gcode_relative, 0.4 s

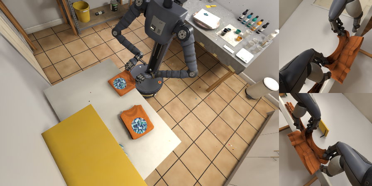R 423 -21 31, 86 -11 -50, 50 41 76, 26, tips 15 26 124, 21 67 125, 4 67 125, -12 67 122, -28 69 109. L 456 134 29, 86 -10 -51, -39 52 -76, 25, tips 15 -27 124, 21 -67 125, 4 -67 125, -13 -67 122, -27 -69 110. Base. Camera 1002 461 1040, -42 -21 -89, -65 74 13

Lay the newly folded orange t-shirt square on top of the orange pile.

T1 G91 G1 X-1.0 Y0.2 Z-0.2 A0.0 B0.0 C0.0 S36.3
T1 M100 (thumb) 0.1 -7.6 0.0
T1 M100 (index) 0.1 7.6 0.2
T1 M100 (middle) 0.2 6.3 0.5
T1 M100 (ring) 0.0 7.9 0.0
T1 M100 (little) 0.5 8.0 -0.7
T2 G91 G1 X-0.7 Y0.2 Z-0.5 A0.0 B-0.2 C0.0 S36.3
T2 M100 (thumb) 0.1 7.2 0.7
T2 M100 (index) -0.6 -8.1 0.0
T2 M100 (middle) 0.1 -7.1 0.3
T2 M100 (ring) 0.0 -7.8 -0.2
T2 M100 (little) 0.1 -8.2 0.0
